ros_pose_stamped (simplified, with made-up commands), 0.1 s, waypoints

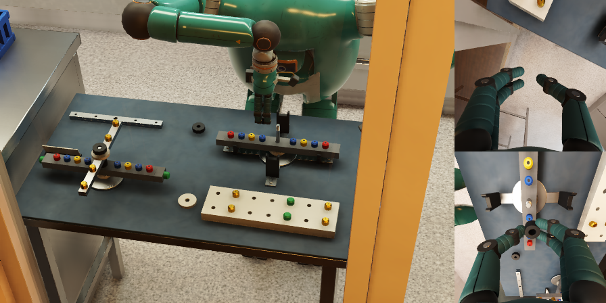R 394 -17 134, 0 -1 -100, 100 3 0, 14, tips 0 -15 145, 12 16 146, -12 16 147. L 555 296 152, 4 0 -100, -94 -34 -3, 19, tips 0 19 145, 12 -17 147, -12 -17 146. Base. Camera 1830 212 1303, -73 -17 -66, -19 98 -4
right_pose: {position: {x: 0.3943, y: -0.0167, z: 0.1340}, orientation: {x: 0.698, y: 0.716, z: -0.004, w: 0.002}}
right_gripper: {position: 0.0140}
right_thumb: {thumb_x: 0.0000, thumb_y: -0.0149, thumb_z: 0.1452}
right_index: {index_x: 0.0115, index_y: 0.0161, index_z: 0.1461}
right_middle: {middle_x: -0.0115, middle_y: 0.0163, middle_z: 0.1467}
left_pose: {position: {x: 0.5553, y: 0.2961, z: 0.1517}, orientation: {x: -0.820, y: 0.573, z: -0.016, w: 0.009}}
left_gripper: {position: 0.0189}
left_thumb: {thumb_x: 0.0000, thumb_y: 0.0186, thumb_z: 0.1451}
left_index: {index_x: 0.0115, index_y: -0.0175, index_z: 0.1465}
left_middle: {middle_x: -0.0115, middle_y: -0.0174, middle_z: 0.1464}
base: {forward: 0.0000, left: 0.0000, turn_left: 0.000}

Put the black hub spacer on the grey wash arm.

right_pose: {position: {x: 0.3910, y: 0.0130, z: 0.1320}, orientation: {x: 0.710, y: 0.704, z: 0.002, w: 0.002}}
right_gripper: {position: 0.0005}
right_thumb: {thumb_x: 0.0000, thumb_y: -0.0028, thumb_z: 0.1402}
right_index: {index_x: 0.0115, index_y: 0.0063, index_z: 0.1433}
right_middle: {middle_x: -0.0115, middle_y: 0.0043, middle_z: 0.1417}
left_pose: {position: {x: 0.5550, y: 0.2964, z: 0.1517}, orientation: {x: -0.820, y: 0.573, z: -0.016, w: 0.008}}
left_gripper: {position: 0.0190}
left_thumb: {thumb_x: 0.0000, thumb_y: 0.0184, thumb_z: 0.1450}
left_index: {index_x: 0.0115, index_y: -0.0173, index_z: 0.1466}
left_middle: {middle_x: -0.0115, middle_y: -0.0172, middle_z: 0.1464}
